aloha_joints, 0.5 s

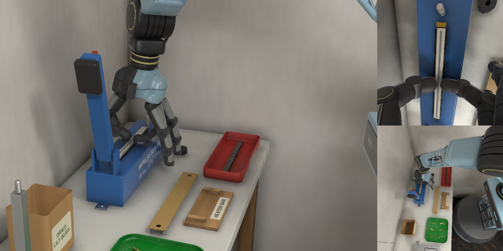R joints -19 40 -47 116 54 38 127, 651 -180 900, 14 -2 -99, -98 17 -14, 4, tips 0 -17 159, 30 94 177, 0 10 160, -30 95 176. Torso joints 490. Base. Camera 430 1016 1428, 8 -92 -37, -99 -10 3
[-0.340, 0.705, -0.822, 2.028, 0.937, 0.660, 2.225, 0.03, 0.000, -0.017, 0.159, 0.030, 0.094, 0.177, 0.000, 0.010, 0.160, -0.030, 0.095, 0.176, 0.490, 0.000, 0.000, 0.000]

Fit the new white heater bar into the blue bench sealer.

[-0.336, 0.706, -0.817, 2.028, 0.937, 0.658, 2.215, 0.06, 0.000, -0.020, 0.159, 0.030, 0.096, 0.177, 0.000, 0.013, 0.160, -0.030, 0.097, 0.176, 0.490, 0.000, 0.000, 0.000]
